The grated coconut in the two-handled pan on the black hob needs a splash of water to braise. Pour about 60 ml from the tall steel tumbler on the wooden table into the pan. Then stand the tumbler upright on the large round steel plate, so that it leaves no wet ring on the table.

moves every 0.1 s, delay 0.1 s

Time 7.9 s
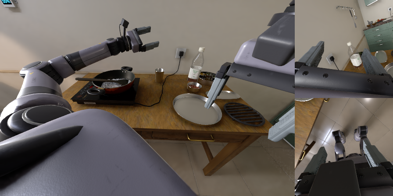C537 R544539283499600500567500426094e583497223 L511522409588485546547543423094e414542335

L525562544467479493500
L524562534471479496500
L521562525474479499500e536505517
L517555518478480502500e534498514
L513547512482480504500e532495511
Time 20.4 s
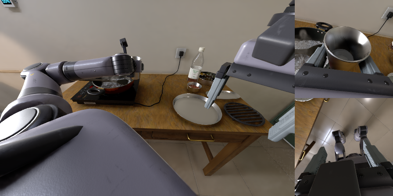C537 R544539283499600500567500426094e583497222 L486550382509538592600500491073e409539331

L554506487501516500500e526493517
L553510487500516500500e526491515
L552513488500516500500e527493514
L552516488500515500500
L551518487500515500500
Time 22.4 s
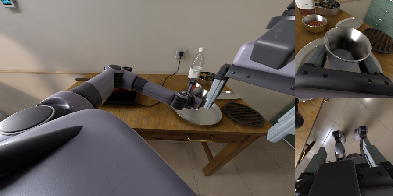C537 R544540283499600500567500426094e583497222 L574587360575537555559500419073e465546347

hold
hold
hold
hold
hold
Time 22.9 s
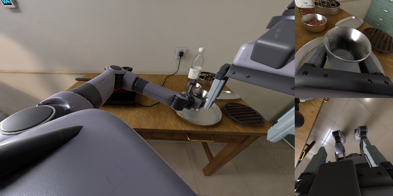C537 R544539283499600500567500426094e583497222 L574588360575537555559500419073e466547347

L500502500
L500504500
L500506500
L500506500
L500506499
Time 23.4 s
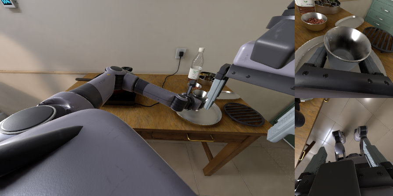C537 R544539283499600500567500426094e583497222 L574590360575537555559500419073e466548347

L500505499
L500505500
L500505500
L500500500
hold
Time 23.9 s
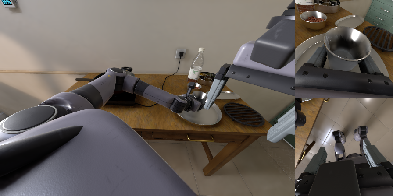C537 R544539283499600500567500426094e583497223 L574591360575536555559500419073e466549347

hold
hold
hold
hold
L500500500500500500521
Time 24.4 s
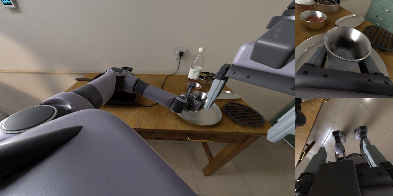C537 R544539283499600500567500426094e583497222 L574591360575537555559500419073e466549347

hold
hold
hold
L499500500
L496498498
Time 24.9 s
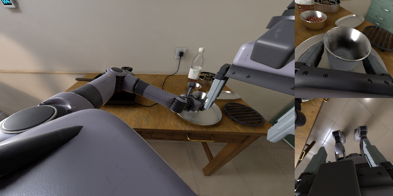C537 R544539283499600500567500426094e583497223 L574591360575537555559500419094e466549347

L493495495
L487491490
L480487486
L476481483
L475476482
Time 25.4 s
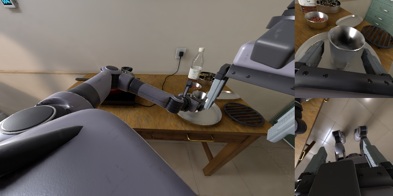C537 R544539283499600500567500426094e583497222 L566586354575537555559500419094e459547348

L477472483
L480472485
L486477489
L491485494500500501500
L496492497
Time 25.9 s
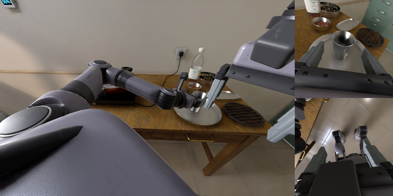C537 R544539283499600500567500426094e583497223 L557573347575537555559500419094e452541348

hold
L500500500
hold
hold
hold
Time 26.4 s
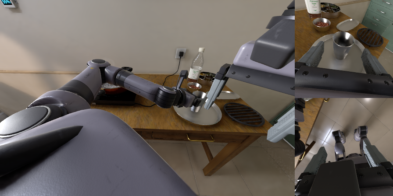C537 R544539283499600500567500426094e583497223 L557573347575538555559500419094e451541348

hold
hold
hold
hold
hold
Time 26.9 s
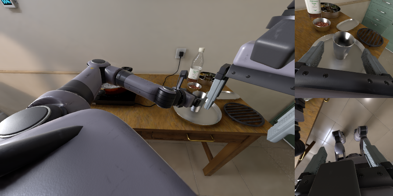C537 R544539283499600500567500426094e583497223 L557573347575538555559500419094e451541348

hold
hold
hold
hold
hold
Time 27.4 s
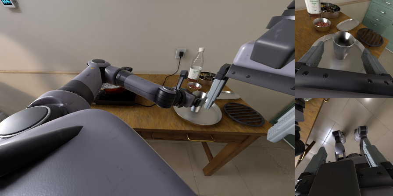C537 R544539283499600500567500426094e583497223 L557573347575538555559500419094e451541348

hold
hold
hold
hold
hold
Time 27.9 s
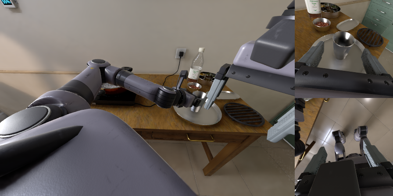C537 R544539283499600500567500426094e583497223 L557573347575538555559500419094e451541348

done
